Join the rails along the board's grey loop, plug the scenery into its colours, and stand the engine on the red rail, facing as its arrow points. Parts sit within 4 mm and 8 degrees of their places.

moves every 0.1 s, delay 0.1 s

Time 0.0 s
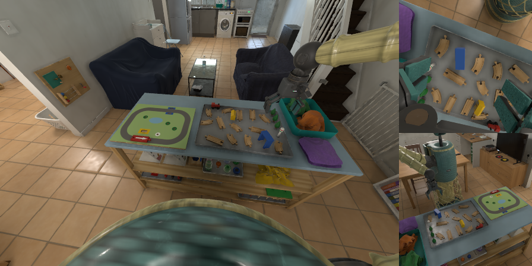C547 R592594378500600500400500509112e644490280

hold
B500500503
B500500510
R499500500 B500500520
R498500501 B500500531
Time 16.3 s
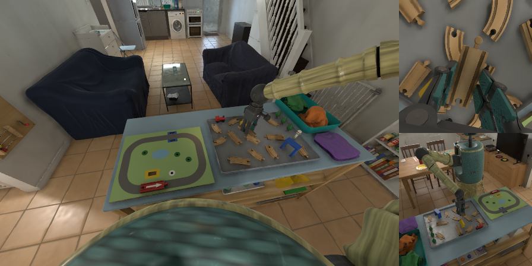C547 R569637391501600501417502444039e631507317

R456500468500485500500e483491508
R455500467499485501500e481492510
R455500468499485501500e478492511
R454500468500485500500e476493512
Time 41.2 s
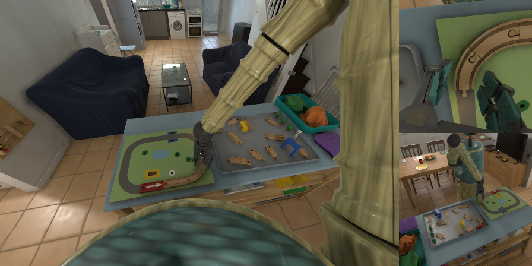C547 R504646344500600501402500518056e564485330

R538493536499486500500e564519500
R539498537500486500500e556521500
R539500537501485499500e549520498
R539500537501485499500e545521496
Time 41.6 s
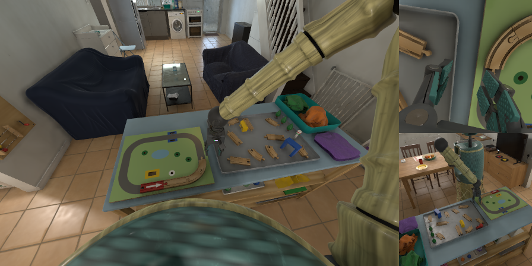C547 R519642358499600500400499498056e590491329

R539500537500485499500e542521495
R539500537500485500500e537520495
R538500537501485500500e534520495
R536502535501486499500e529521497
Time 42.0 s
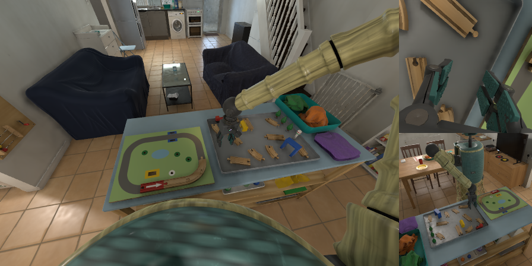C547 R536642374499600500403499476056e610501327

R535505534501487499500
R529508528500489499500
R522510521500492499500
R513511513501495500500
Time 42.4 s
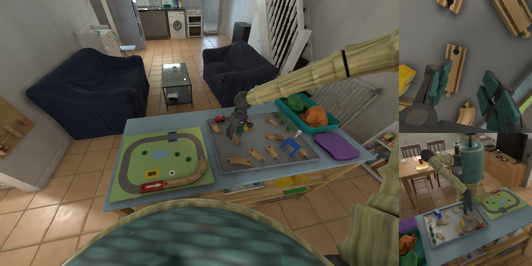C547 R551644388500600499409499458056e621510327

R506510507501497500500
R502507502
hold
hold
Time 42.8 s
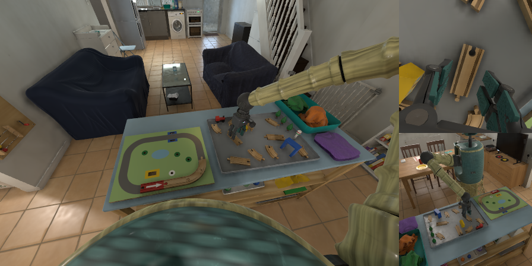C547 R555649391500600500412500453056e622514328

hold
hold
hold
R499506500e500505503
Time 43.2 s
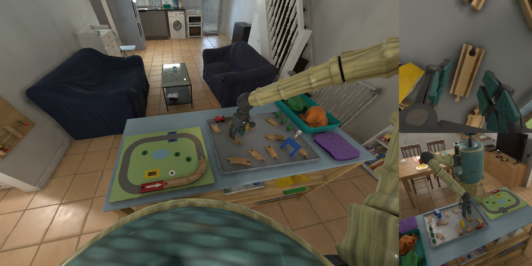C547 R555649391500600500412500453056e622513328

R499512500499500499500e499508506
R500515500
R500513500500500500500
R500510500
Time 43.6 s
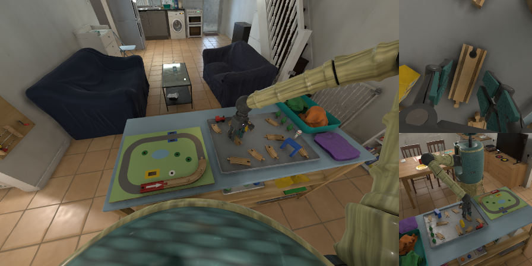C547 R555654391501600499412500453056e621516330

R500506500
hold
R499501500
hold
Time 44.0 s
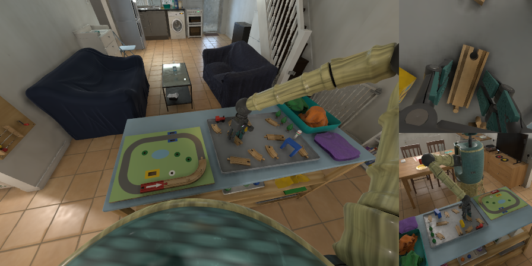C547 R555656392500600499412500453056e621518331

hold
R500499500500500500460
R500499500500500500460
R500500500500500500460
R500500500500500500461
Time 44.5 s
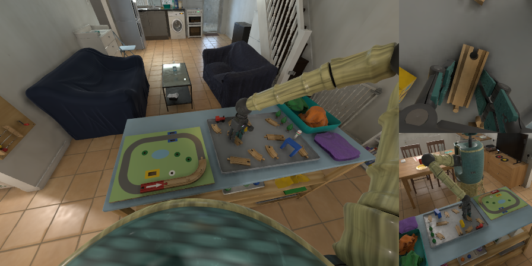C547 R555656392500600499412500453039e621518331

hold
hold
R498490499
R494480497500501500500
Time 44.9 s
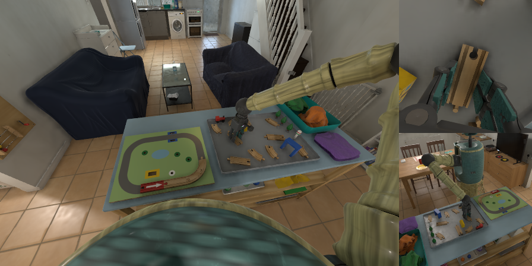C547 R555656391500600499412500453039e621518331

R481476490500503500500e494484495
R467479483500505500500e485483500
R458485480500506500500e475481504
R454490478500507500500e470482507
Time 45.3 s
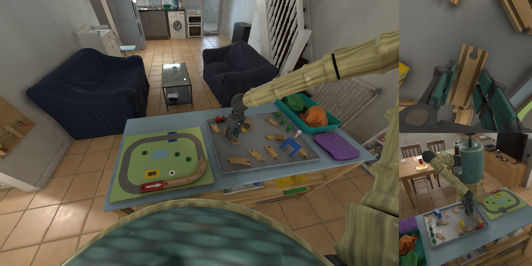C547 R547647388500600500410500457039e617511330

R453493476500508501500e468484508
R452494476500508501500e465485509
R452495476500507501500e463486509
R453495477500507501500e461487508
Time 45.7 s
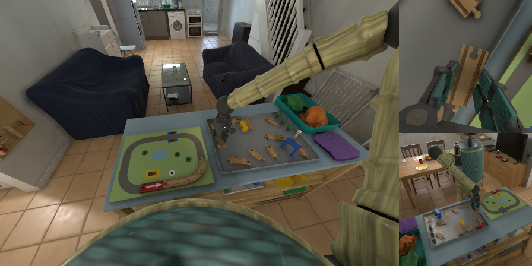C547 R525644377500600500405500468039e603503333

R455497477500507501500e461488507
R458500479500507501500e462491507
R465504482499506501500e466495507
R473507486499504500500e472499507
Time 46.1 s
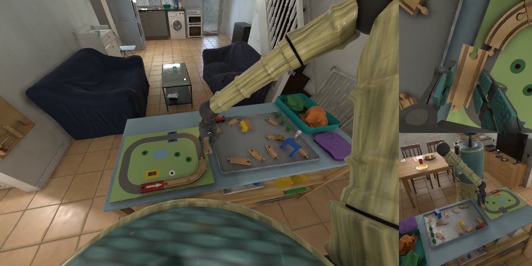C547 R506643367499600501402500479039e585498336

R483510492500502500500
R492510496
R497506499500501501500
hold
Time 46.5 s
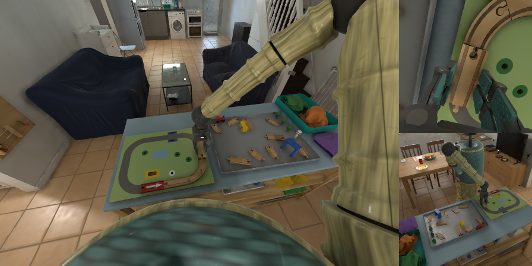C547 R500647364499600500402500481039e575498339

R500500500
hold
hold
R500504500500499499500
R500508500499499499500
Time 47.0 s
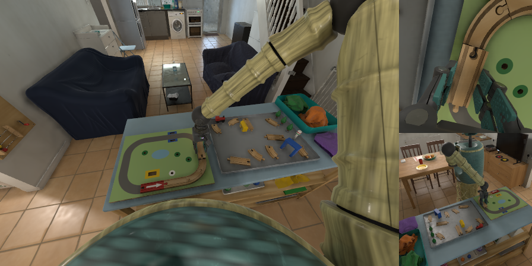C547 R500647364499600500402499482039e575498339

R499509500499500499500
R500506500
R500504500
R500503499
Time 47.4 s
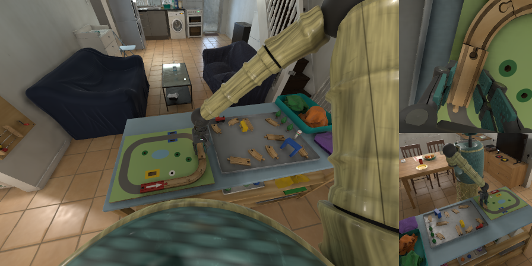C547 R500651364500600499402500482039e573500341

R500506499
R500508499e498504503
R500506499e499505503
hold
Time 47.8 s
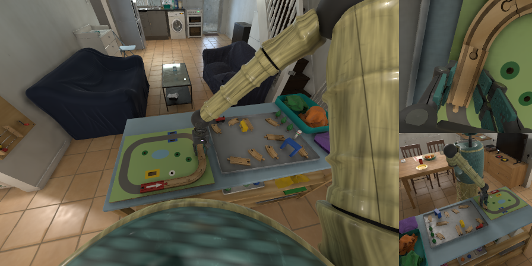C547 R500653364500600499402500482039e572502342

hold
R500501500500500500517
hold
hold
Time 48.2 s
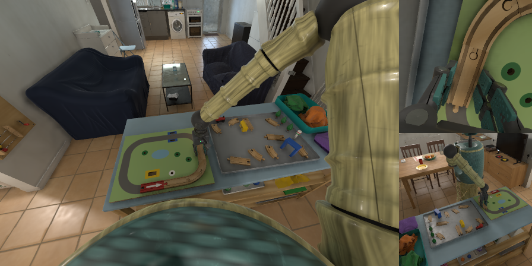C547 R500653364500600499402500482039e572502342

hold
hold
hold
R500488500
R503477501
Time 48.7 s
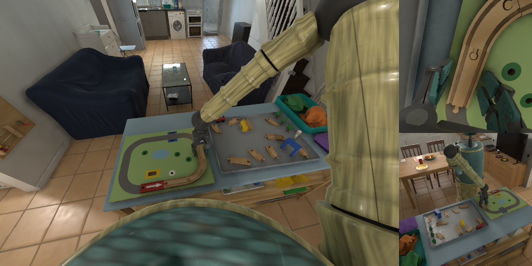C547 R500654364500600499402500482056e572502342

R515472508500499500500e528489487
R529476515500497500500e541495486
R541483522500496500500e547501487
R546489524500496500500e547505488
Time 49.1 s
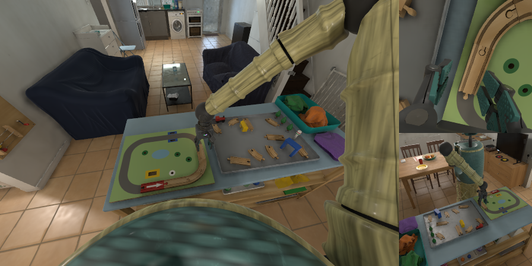C547 R507643367500600500402500480056e583498337

R547492525500496500500e545508488
R548495526500496500500e542510488
R548496526500496499500e540510487
R548496525501496499500e536511487
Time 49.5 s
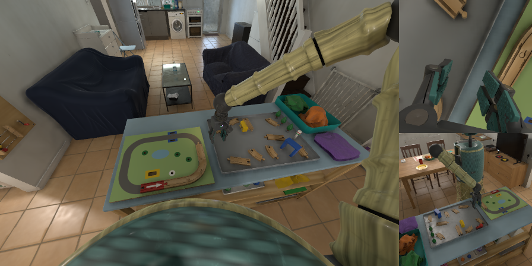C547 R527640378500600499404499474056e603501332

R548496525501496499500e534510486
R548495525500496500500e532511487
R547495525500496500500e530512487
R548495526500496499500e528512488
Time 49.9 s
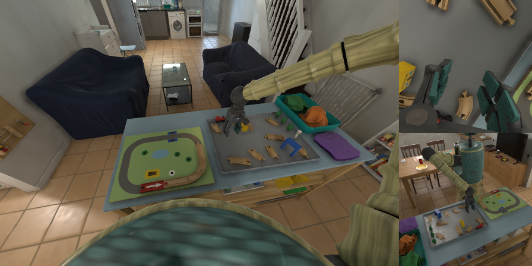C547 R545638387500600500405500468056e619506326

R547495525501495499500e525513489
R547495525501495499500e523512489
R548496525500496499500e520512490
R548495526500496500500e518513492
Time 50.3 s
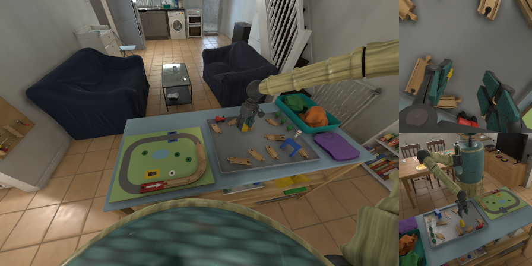C547 R566636398500600500408500462056e630512321

R548495526501496500500e517514493
R547495525501496499500e515514494
R547495525501496499500e513514496
R547495525500496499500e511514498
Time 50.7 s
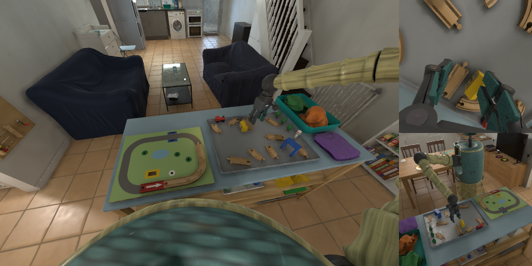C547 R587634409499600500410499456056e638518317

R548496526500496500500
R547496526501496500500
R548498525501496499500
R546501524501496499500e503518506
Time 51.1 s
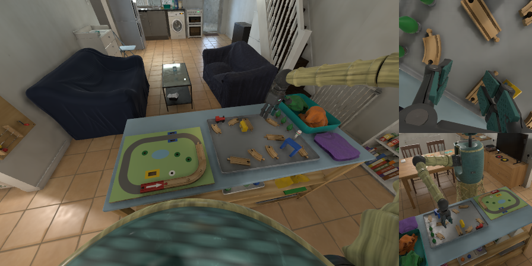C547 R610633422499600499413499450056e642525317

R538513520500496499500e502523509
R529524516501497499500
R515530510
R503530503
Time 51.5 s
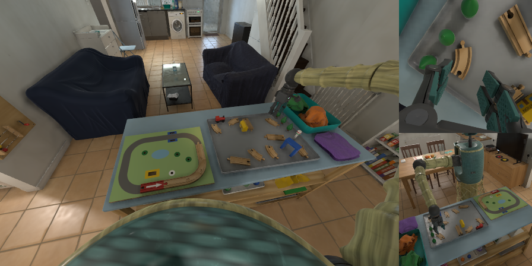C547 R627637430500600499416499445056e643534320

R497524500
R498516500
R499508499500500500500
hold
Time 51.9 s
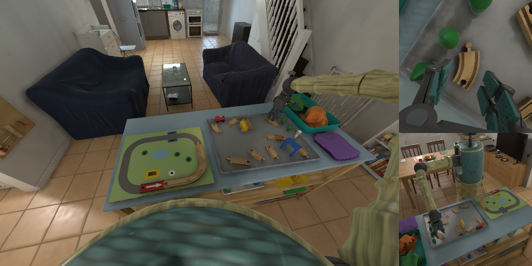C547 R628648431500600500417500445056e642538323

hold
R499499500
hold
R499503500
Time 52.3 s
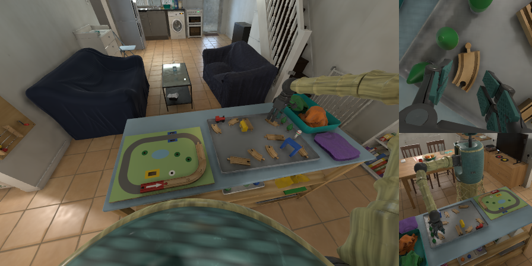C547 R628649431500600500417500445056e642539323

R498509500
R498513499500500499500e500508503
R499514499
R500512500
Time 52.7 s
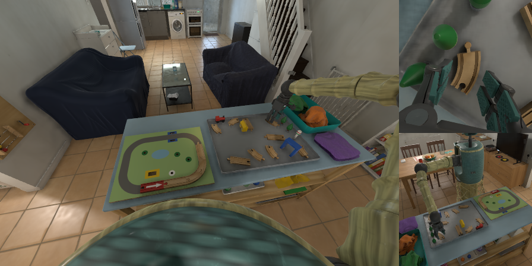C547 R628652431500600500417500445056e642540324

R500508500
R499504500
hold
hold
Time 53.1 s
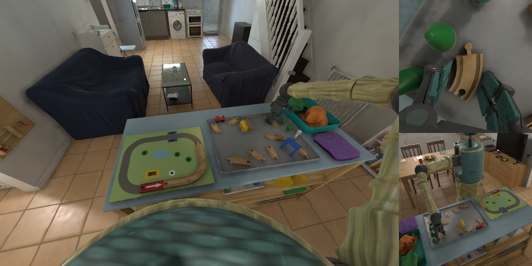C547 R628656431501600500417501445056e641543325

hold
hold
R499499499
hold
R500499499
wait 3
R499499500500500500460
R499499500500500500460
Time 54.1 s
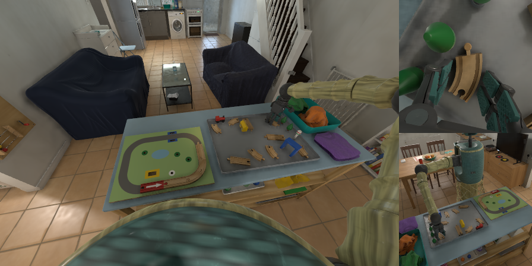C547 R628656431501600500417501445056e642542325

R499499500500500500460
R500500500500500500460
R500500500500500500490
R499500499500500500490
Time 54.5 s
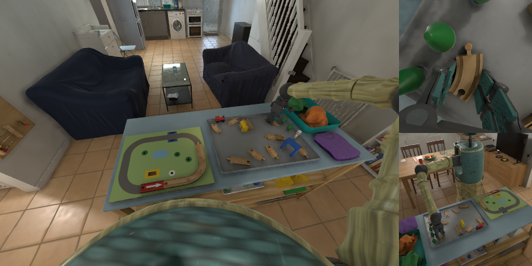C547 R628656431501600500417500445043e642542325

R499500499500500500490
hold
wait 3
R500488500
R500474500
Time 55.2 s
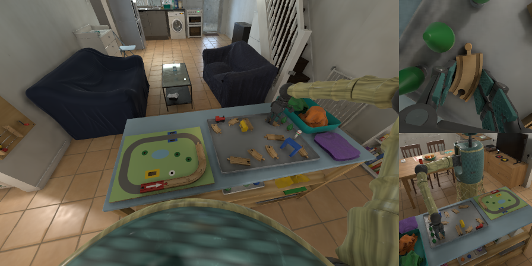C547 R628656431501600500417500445043e642542325

R499458500e503482491
R497451499499498500500e502479489
R488454496499492500500e501478490
R478464493500486500500e501481491
